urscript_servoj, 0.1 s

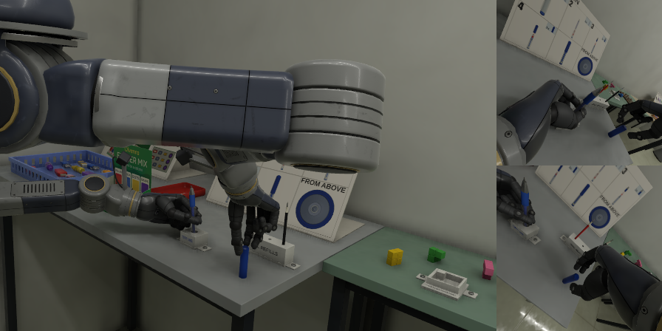R joints 54 90 -106 110 50 -53 62, 493 -177 928, 0 0 -100, 98 18 0, 28, tips 14 25 125, 23 68 126, 6 68 125, -10 40 66, -21 39 60. L joints 61 23 -86 90 79 -24 22, 522 -11 917, 10 -96 -26, -99 -11 0, 0, tips 19 -44 122, 18 -49 123, 7 -45 62, -10 -43 55, -22 -42 51. Torso joints 589. Base. Camera -91 -660 1248, 75 63 -22, 65 -75 8
servoj([0.9339, 1.5636, -1.8550, 1.9222, 0.8753, -0.9272, 1.0885]) # right
rq_move(181) # right
set_thumb([0.014, 0.025, 0.125]) # right
set_index([0.023, 0.068, 0.126]) # right
set_middle([0.006, 0.068, 0.125]) # right
set_ring([-0.010, 0.040, 0.066]) # right
set_little([-0.021, 0.039, 0.060]) # right
servoj([1.0635, 0.3967, -1.5076, 1.5668, 1.3855, -0.4198, 0.3900]) # left
rq_move(255) # left
set_thumb([0.019, -0.044, 0.122]) # left
set_index([0.018, -0.049, 0.123]) # left
set_middle([0.007, -0.045, 0.062]) # left
set_ring([-0.010, -0.043, 0.055]) # left
set_little([-0.022, -0.042, 0.051]) # left
set_torso([0.589])
set_base([0.000, 0.000, 0.0000])

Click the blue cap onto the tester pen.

servoj([0.9302, 1.5189, -1.8825, 1.9103, 0.8181, -0.9197, 1.1045]) # right
set_thumb([0.015, 0.025, 0.125]) # right
set_ring([-0.010, 0.040, 0.065]) # right
servoj([1.1014, 0.3960, -1.5114, 1.5670, 1.4122, -0.4339, 0.3603]) # left
set_thumb([0.021, -0.073, 0.105]) # left
set_index([0.024, -0.020, 0.104]) # left
set_ring([-0.010, -0.044, 0.055]) # left
set_little([-0.021, -0.041, 0.051]) # left
